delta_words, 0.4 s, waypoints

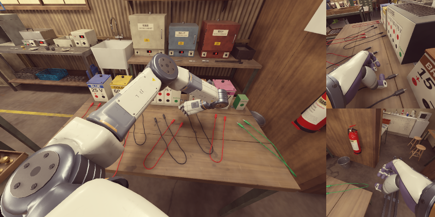R 522 244 107, 5 86 50, 100 0 -9, 22, tips 15 29 124, 21 65 126, 4 65 125, -12 66 122, -28 68 109. L 146 491 549, -4 86 51, 100 1 7, 14, tips 17 -26 107, 17 -68 108, 6 -43 74, -10 -40 66, -21 -39 60. Base. Head 39 41. Camera 547, 0 66 75, 100 0 0

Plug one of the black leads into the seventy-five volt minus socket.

R right 0 close 1t500500500i500500500m500500500r500500500l500500500 L right 14 down 33 away 14 ccw 1 tipright 1 close 4t501496499i501507498m500500500r500500499l500500499 B500500500
